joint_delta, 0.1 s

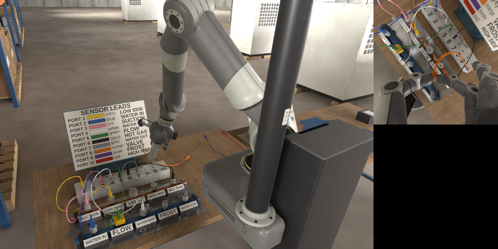R joints -49 35 -38 128 72 34 -24, 517 158 257, 22 21 -95, 75 -66 2, 6, tips 0 -18 158, 30 94 176, 0 11 161, -30 94 176. Torso joints 982. Base. Camera -367 541 898, 76 -47 -45, -51 -86 3

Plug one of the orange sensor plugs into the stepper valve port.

R554507567515714515283494t500517489i500500500m500474481r500500500
